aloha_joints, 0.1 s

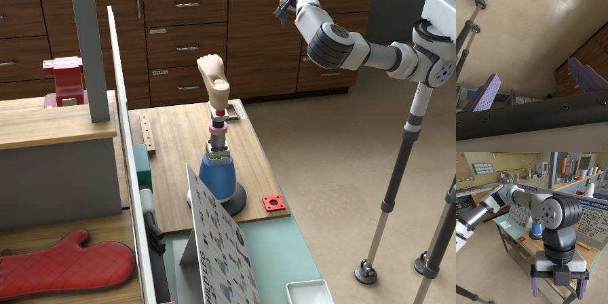R joints -16 107 76 113 57 76 38, 488 -363 1107, -25 -29 -92, 68 -74 5, 110. Torso joints 670. Base. Camera 1105 1155 1865, -20 -76 -62, -97 23 3
[-0.272, 1.875, 1.325, 1.974, 0.999, 1.326, 0.665, 1.00, 0.670, 0.000, 0.000, 0.000]

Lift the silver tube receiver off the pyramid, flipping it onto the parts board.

[-0.394, 1.832, 1.395, 2.024, 0.957, 1.087, 0.420, 1.00, 0.670, 0.000, 0.000, 0.000]
